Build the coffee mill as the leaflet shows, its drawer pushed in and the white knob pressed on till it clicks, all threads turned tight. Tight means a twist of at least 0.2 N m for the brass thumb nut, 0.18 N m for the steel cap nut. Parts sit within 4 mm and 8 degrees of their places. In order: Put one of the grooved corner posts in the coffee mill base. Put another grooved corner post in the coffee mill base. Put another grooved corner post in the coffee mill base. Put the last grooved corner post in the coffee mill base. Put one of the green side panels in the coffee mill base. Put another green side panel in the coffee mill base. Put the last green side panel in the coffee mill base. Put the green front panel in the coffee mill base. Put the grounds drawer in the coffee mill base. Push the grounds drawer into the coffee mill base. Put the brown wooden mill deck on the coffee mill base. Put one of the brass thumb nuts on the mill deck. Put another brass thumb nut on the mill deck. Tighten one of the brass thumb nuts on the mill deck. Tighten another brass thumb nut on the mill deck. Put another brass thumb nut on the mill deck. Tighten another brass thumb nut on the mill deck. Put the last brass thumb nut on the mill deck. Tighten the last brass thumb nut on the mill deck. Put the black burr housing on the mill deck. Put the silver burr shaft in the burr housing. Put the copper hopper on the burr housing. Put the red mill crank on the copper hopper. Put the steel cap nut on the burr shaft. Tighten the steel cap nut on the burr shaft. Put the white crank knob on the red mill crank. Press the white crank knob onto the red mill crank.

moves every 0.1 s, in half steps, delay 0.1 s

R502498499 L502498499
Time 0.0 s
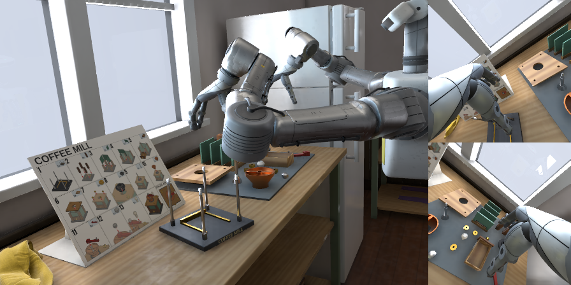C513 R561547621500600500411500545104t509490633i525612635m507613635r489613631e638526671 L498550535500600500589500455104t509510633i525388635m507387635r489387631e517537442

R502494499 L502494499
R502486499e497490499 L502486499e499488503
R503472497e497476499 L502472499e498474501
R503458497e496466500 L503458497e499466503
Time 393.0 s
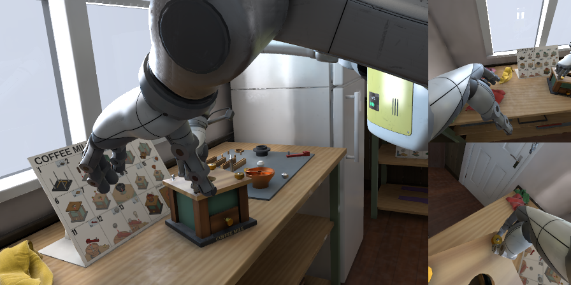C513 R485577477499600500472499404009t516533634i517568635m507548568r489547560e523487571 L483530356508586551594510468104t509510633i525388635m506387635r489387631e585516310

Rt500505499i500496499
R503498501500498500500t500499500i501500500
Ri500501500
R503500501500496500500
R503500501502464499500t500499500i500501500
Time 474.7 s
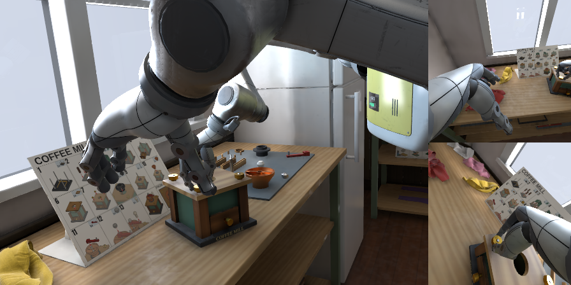C513 R485576477500600500400500509008t516533634i517567635m507547575r489544566e515477550 L483530356508586551594510468104t509510633i525388635m506387635r489387631e585517310

R503498501500540500500t506545477m500500497r500501497e488502460
R503498501500542500500t506546477i508459476m500500497r500501497
R503500501501530502500t506546477m500500497r500501498
R503500501501514502500t506546476m500501497
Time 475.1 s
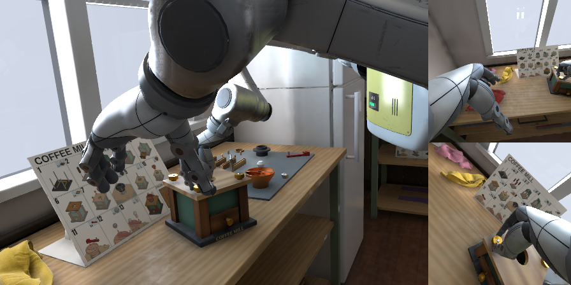C513 R485576477500600500406501535008t516532634i518566635m507547571r489545562e512478544 L483530356508586551594510468104t509510633i525388635m506387635r489387631e585516310

Rt506546476r500502499
Rt506546476m500501499
Rt506542480i506462480
Rt502520493i502481493r500499500
Rt500499500i500499500
Ri500501500
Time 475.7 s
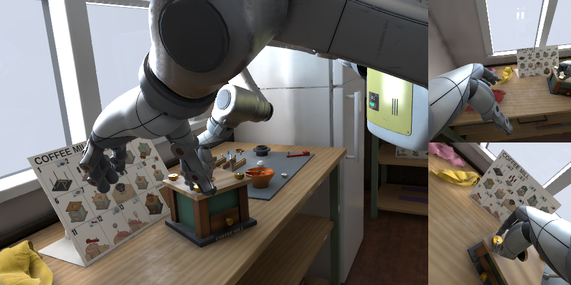C513 R485576477500600500408500540009t515532634i518567635m507548568r489547560e512478542 L483530356508586551594510468104t509510633i525388635m506387635r489387631e585517310

hold
Rt500501500i500500499
R502498503t500499500i500501500
Rt499495499i500505500m500499502r500499502
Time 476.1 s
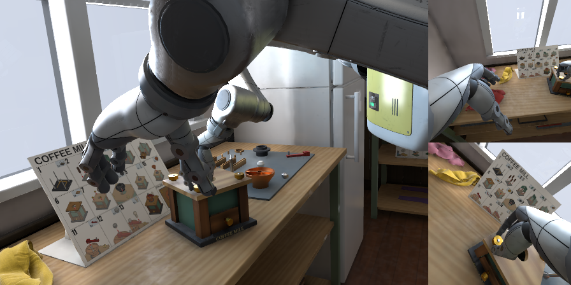C513 R485576477500600500409500541013t515529635i518569635m507548568r489546560e512478542 L483530356508586551594510468104t509510633i525388635m506387635r489387631e585517310

Rt499493499i499509500m500499506r500499506
Rt499496500i498507500m500498508r500498507
Rt500499500i498502500m500499508r500499506
Rt500502500m499500506r500499505
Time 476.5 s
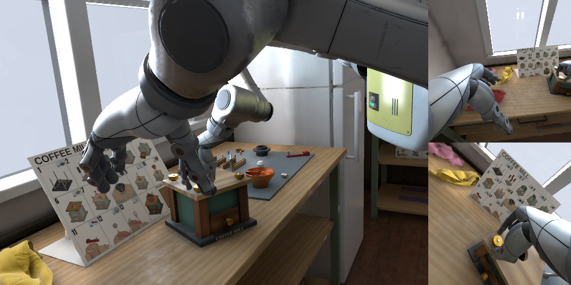C513 R485576477500600500409500541022t514524634i517577635m507546575r489544567e512478542 L483530356508586551594510468104t509510633i525388635m506387635r489387631e585516310

Ri500498500
hold
Rr500500501
R502482503
R503462508m500501501
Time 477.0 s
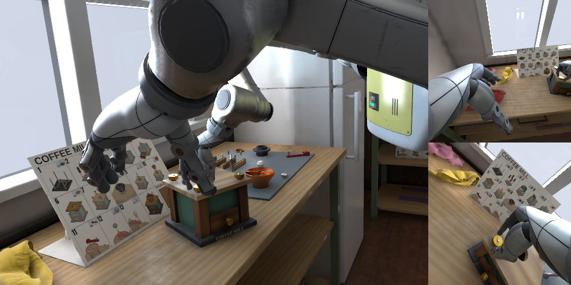C513 R485576477500600500409500541019t514526634i517576635m506546579r489543571e512478542 L483530356508586551594510468104t509510633i525388635m506387635r489387631e585516310

R508456531500494500500e519464535
R512464562500486500500e531466568
R516478585499480498500e542480599
R518494599499478498500e549498609
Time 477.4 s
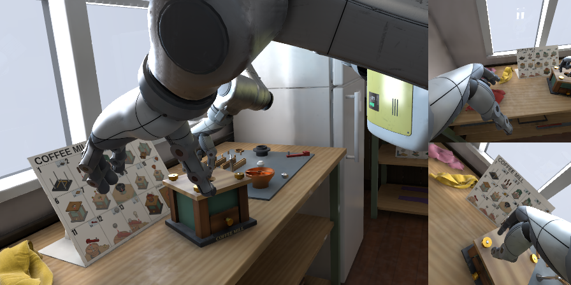C513 R486569483500600500407499536020t514526634i517576635m506547580r489543571e516471550 L483530356508586551594510468104t509510633i525388635m506387635r489387631e585517310

R517504601500478500500e555506608
R518508599500478500500e564508606
R519506598500478500500e574510604
R521506596500478500500e581508600
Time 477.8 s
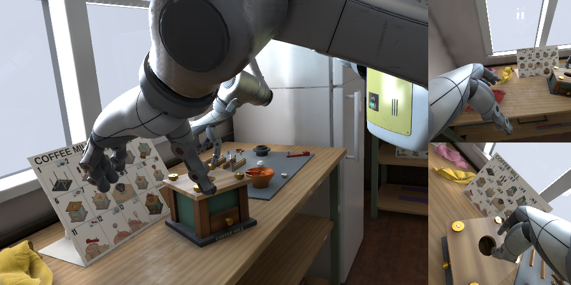C513 R490569504500600500402500520020t514526634i517576635m506547580r489543571e529471574 L483530356508586551594510468104t509510633i525388635m506387635r489387631e585517310

R517504583500482500500
R512504564499486498500
R507504539499492498500
R503500515
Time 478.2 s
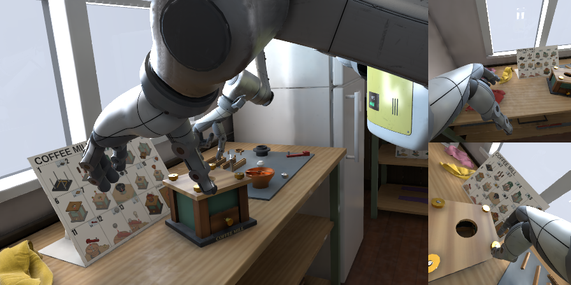C513 R493570522500600500400500506020t514526634i517576635m506547580r489543571e545473592 L483530356508586551594510468104t509510633i525388635m506387635r489387631e585517310

hold
hold
R503498501
hold
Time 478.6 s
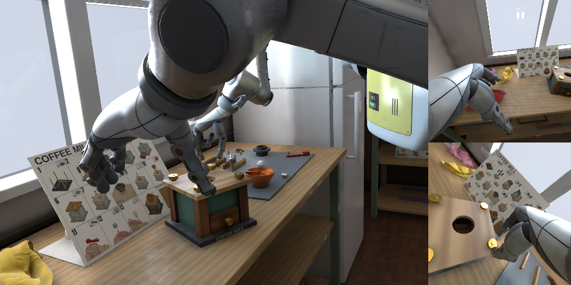C513 R493570523500600500400500505020t514526634i517576635m506547580r489543571e547473594 L483530356508586551594510468104t509510633i525388635m506387635r489387631e585517310

R503502501
R503514501
R503524501
R501528502
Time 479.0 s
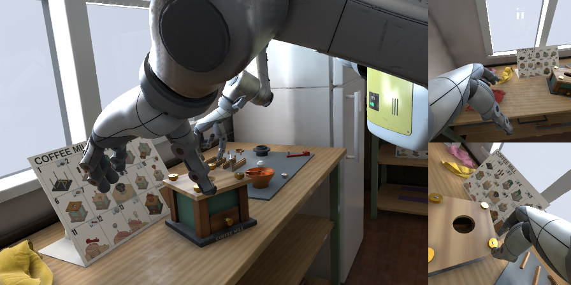C513 R493571523500600500400500505020t514526634i517576635m506547580r489543571e546474594 L483530356508586551594510468104t509510633i525388635m506387635r489387631e585517310

R501524502
R503514501
R503504501
hold
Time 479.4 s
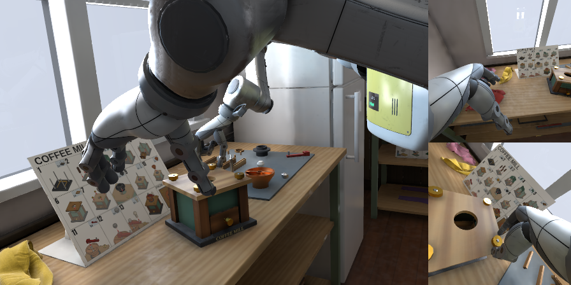C513 R493576523500600500400500505020t514526634i517576635m506547580r489543571e544478593 L483530356508586551594510468104t509510633i525388635m506387635r489387631e585517310

hold
Rt500501500i499498500
Rt501504500i500496500
Ri500495500
Rt501503500i500495500
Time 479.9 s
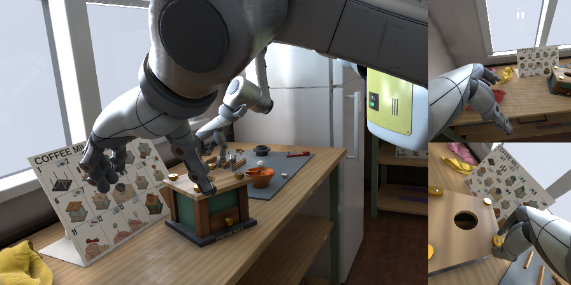C513 R493576523500600500400500505016t515528634i516574635m506547580r489543571e544478593 L483530356508586551594510468104t509510633i525388635m506387635r489387631e585517310

Rt501503500i500495500
Ri500495500
Rt500503500i500495500
Rt501510498i502488497m500500499r500500499
Rt503527490i505472488m500500497r500500497
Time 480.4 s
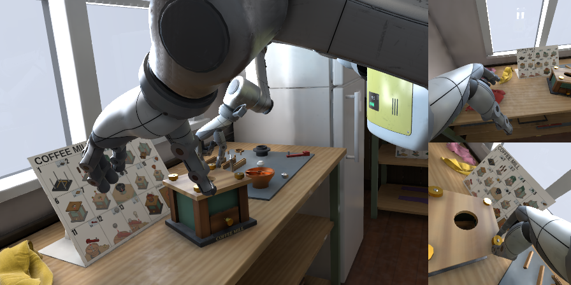C513 R493576523500600500400500505011t515530634i516568636m506547580r489543571e544478593 L483530356508586551594510468104t509510633i525388635m506387635r489387631e585517310

Rt505542480i508459477m500500496
R504498502500502500500t505543478i508459475r500500497
R506498501501510502500t506544478i509457475m500500497r500500497e488496489
R506500501501520502500t506543478m500500497r500500497
R503500501500530500500t505542479m500500497r500500497
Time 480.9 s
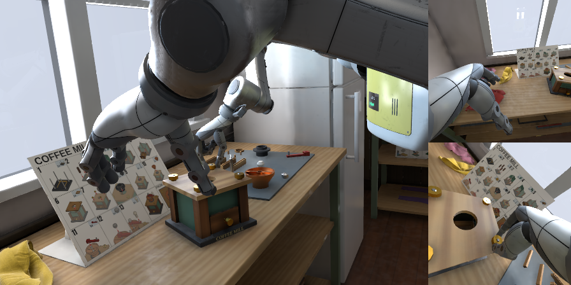C513 R493576523500600500400500509008t516534633i517567635m507548576r489543567e543478592 L483530356508586551594510468104t509510633i525388635m506387635r489387631e585517310

R503498501500538500500t505542479i509455474m500500497r500501497
R503498501500542500500t505542479m500500497r500501497
R503500501500538500500t505542478m500500497r500501497e467498465
R504500502500522500500t505542478m500500497r500501498
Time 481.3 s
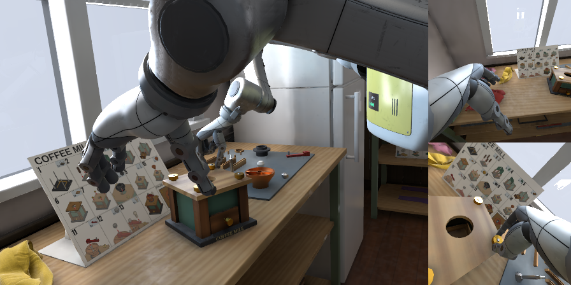C513 R493576523500600500406500533008t516533634i518568635m507548572r489544563e538479588 L483530356508586551594510468104t509510633i525388635m506387635r489387631e585517310

R504498502t505542478m500501497
Rt506542479i508456475r500502499
Rt506542479
Rt503529488i504469486r500501500
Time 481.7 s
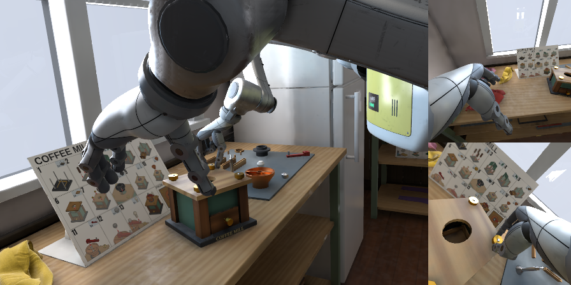C513 R493576523500600500409500541009t516533634i518568635m507549568r489546560e536478586 L483530356508586551594510468104t509510633i525388635m506387635r489387631e585517310

Rt501507498i501492498r500499500
Rt500499500i500501500m500500501r500499501
Ri499501500
Ri499500500
R503500501500502500500t500499500i499500500
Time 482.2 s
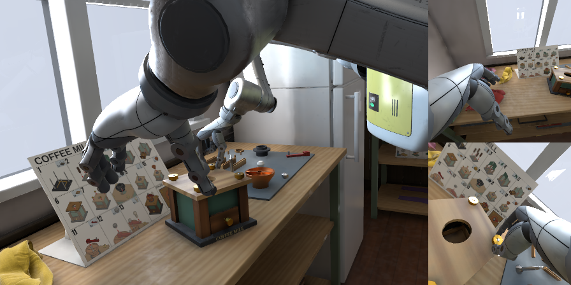C513 R494576523500600500409500542012t515531634i518571636m507549569r489546561e536478586 L483530356508586551594510468104t509510633i525388635m506387635r489387631e585517310

Rt500497499i500502499
Rt499492500i500506499m500499504r500498503
Rt499491500i499511499m500498507r500499506
Rt498490501i498512500m500499508r500498507
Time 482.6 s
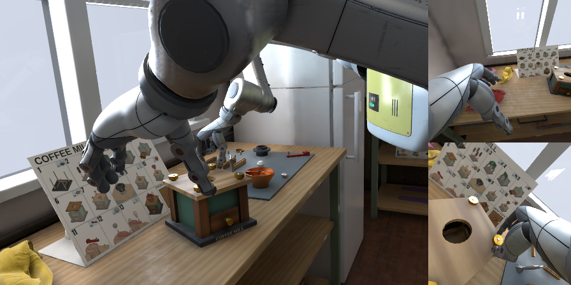C513 R494577523500600500409500542019t515526633i518575635m507548571r489544563e535478585 L483530356508586551594510468104t509510633i525388635m506387635r489387631e585517310

Rt499490500i499511500m500500506r500499506
Rt499492500m500500504
Ri500503500r500500502
hold
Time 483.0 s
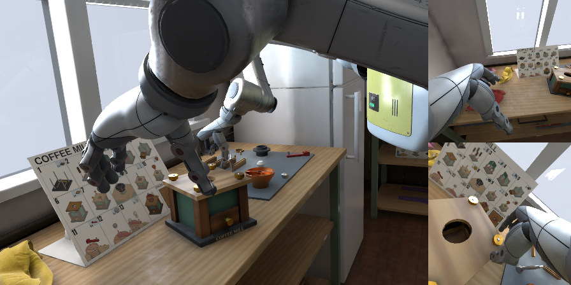C513 R494577523500600500409500542036t513515634i517588635m507547579r489543570e535478585 L483530356508586551594510468104t509510633i525388635m506387635r489387631e585517310

Rm500500501
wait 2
R501498502
R502494503500496500500
R502482503500484500500
R502472503500470500500
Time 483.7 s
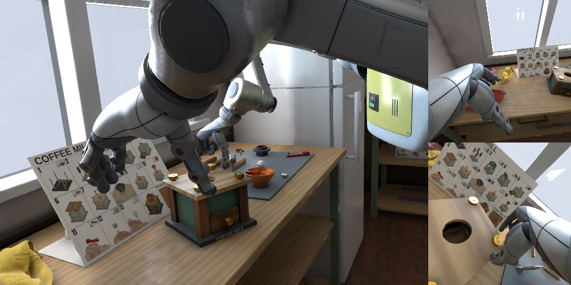C513 R494576523500600500409500541038t513514634i516588635m507547580r489543571e536478585 L483530356508586551594510468104t509510633i525388635m506387635r489387631e585517310

R503468501500454500500
R503466501500444500500
R502470503498440501500e558478540
R503476508497440499500e560484539
